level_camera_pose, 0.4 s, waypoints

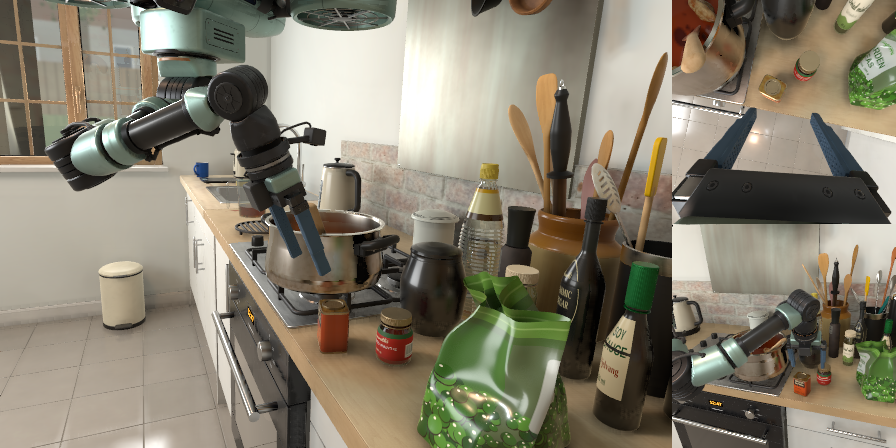R -34 185 607, 35 91 20, 50 -1 -86, 80. Camera 353, 1 22 98, 100 -4 0
R491546402535591520550499414080

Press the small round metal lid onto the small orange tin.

done
